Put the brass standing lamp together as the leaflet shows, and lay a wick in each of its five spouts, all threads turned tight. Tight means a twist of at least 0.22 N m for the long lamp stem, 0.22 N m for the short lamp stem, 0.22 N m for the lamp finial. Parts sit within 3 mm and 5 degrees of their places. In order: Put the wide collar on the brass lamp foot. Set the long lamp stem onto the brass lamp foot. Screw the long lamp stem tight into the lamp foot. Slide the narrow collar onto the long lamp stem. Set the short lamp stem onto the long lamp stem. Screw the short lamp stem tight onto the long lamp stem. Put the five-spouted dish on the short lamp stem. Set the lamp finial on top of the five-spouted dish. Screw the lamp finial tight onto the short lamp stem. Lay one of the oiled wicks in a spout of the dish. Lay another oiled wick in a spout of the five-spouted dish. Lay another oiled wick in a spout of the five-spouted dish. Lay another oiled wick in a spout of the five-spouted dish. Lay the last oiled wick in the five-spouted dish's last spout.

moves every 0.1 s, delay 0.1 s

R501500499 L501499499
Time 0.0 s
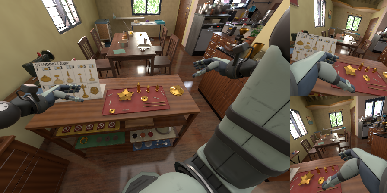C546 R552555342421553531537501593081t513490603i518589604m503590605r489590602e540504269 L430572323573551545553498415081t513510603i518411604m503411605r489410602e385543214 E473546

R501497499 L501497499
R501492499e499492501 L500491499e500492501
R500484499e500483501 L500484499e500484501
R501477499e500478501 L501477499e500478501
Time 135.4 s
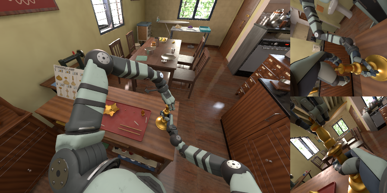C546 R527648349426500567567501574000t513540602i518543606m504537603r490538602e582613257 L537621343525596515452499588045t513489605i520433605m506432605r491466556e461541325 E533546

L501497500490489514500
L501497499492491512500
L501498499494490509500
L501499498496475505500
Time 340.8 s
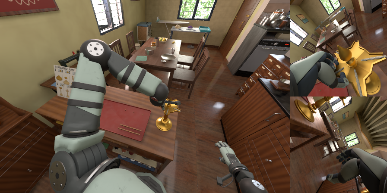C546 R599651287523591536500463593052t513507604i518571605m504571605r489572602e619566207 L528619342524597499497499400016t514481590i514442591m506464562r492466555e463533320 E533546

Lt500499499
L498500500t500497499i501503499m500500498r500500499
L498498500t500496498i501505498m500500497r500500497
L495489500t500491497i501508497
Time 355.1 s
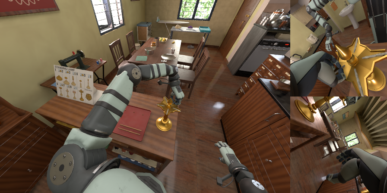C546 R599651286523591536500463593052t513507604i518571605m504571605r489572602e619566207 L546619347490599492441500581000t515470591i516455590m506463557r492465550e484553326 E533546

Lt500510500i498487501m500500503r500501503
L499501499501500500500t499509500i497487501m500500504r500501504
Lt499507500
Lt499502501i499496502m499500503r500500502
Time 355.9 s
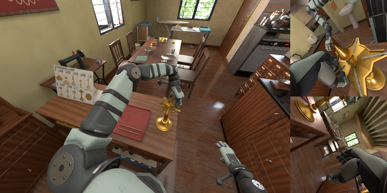C546 R600651286523591536500463593052t513507604i518571605m504571605r489572602e619566207 L546619347490599493442500581012t515478590i515444590m505463561r492466554e484553325 E533546

Lt500497499i500502500m500500497r500500498
L499498500t500497500i500502500m500500497r500500498
L502489501r500500498
L505479503t500501501i499498502m500500504r500500504
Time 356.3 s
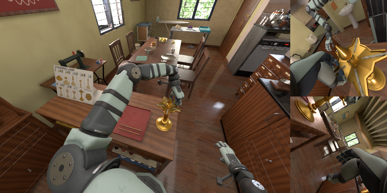C546 R599651286523591536500463593052t513507604i518571605m504571605r489572602e619566207 L546618347490599493441500581006t514474589i515448590m505463558r492466551e484552325 E533546

L506471505
L503468508500498499500m500500502
L496474512501493497500m500500502
L493487509501493497500
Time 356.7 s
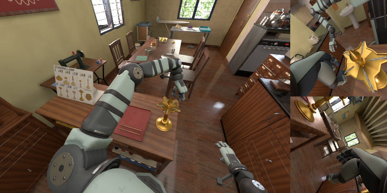C546 R599651286523591536500463593052t513507604i518571605m504571605r489572602e619566207 L548608349490599493441500580008t514475590i514445592m505464561r492466555e486552324 E533546

hold
L498500500
hold
hold
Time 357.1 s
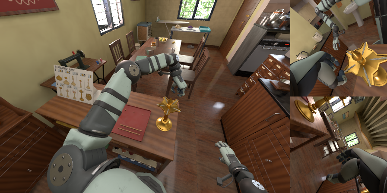C546 R599651286523591536500463593052t513507604i518571605m504571605r489572602e619566207 L547605352493600493436501577009t514476590i514445592m505464562r492466556e483550324 E533546

hold
hold
L477493519504482493500t500502500i500499499
L456489537507465486500t500505500i500495499
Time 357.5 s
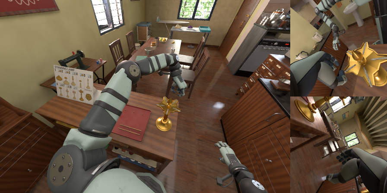C546 R599651286523591536500463593052t513507604i518571605m504571605r489572602e619566207 L547605352493600493436501577009t514476590i514445592m505464562r492466556e483550324 E533546

L441492537509462483500t499509500i499492499
L440502525510467485500t499510501i499490500
L442505515512470488500t498510501i498489501
L444506510513471490500t499511505i499489505e426499480
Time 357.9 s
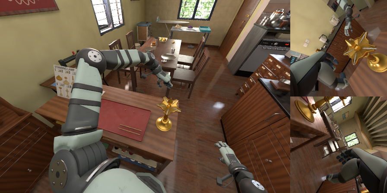C546 R600651286523591536500463593052t513507604i518571605m504571605r489572602e620566206 L525603367516598510406512533023t514485591i513436591m505464562r492466556e442539322 E533546

L449508508513472493500t499509506i499490507e435507479
L455511507512474495500i500494505
L464510506509479497500t500504502
L474508504506485498500t500502501
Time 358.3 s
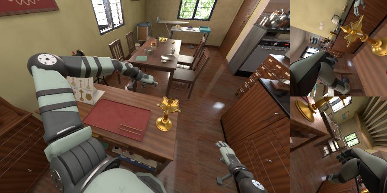C546 R600651287523591536500463593052t513507604i518571605m504571605r489572602e620566207 L504607373518592534402520497039t512496597i512424598m505464562r492466556e418543314 E533546

L487504502504492499500
hold
hold
hold
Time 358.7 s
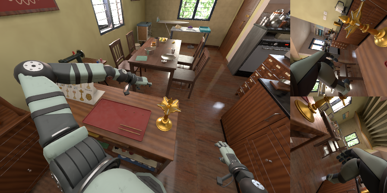C546 R600651287523591536500463593052t513507604i518571605m504571605r489572602e620566207 L499608374515590540403522488040t512497597i512424598m505464562r492466556e415545313 E533546

hold
hold
L499499498
hold
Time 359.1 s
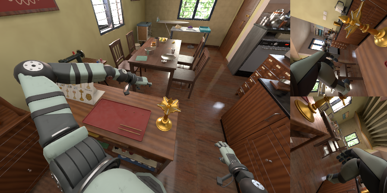C546 R600651286523591536500463593052t513507604i518571605m504571605r489572602e620566207 L499608374515590540403521488040t512497597i512424598m505464562r492466556e415544313 E533546

hold
L500499499
hold
hold
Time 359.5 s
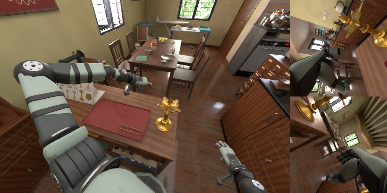C546 R600651286523591536500463593052t513507604i518571605m504571605r489572602e619566207 L499608374515590540403521488040t512497597i512424598m505464562r492466556e415544313 E533546

hold
hold
hold
hold
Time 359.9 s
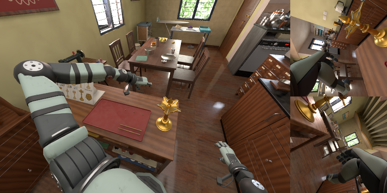C546 R600651286523591536500463593052t513507604i518571605m504571605r489572602e620566207 L499608374515590540403521488040t512497597i512424598m505464562r492466556e415544313 E533546

done
